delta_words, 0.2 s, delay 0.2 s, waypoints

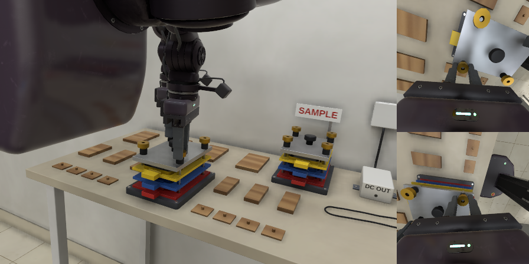R -26 234 653, 0 100 0, -25 0 -97, 26. L -59 233 809, 0 100 0, -24 0 -97, 26. Base. Camera 354, 2 28 96, 100 -6 0

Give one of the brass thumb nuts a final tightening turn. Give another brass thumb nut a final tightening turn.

R left 1 near 1 cw 4 close 26 L right 0 cw 4 close 26 B500500500
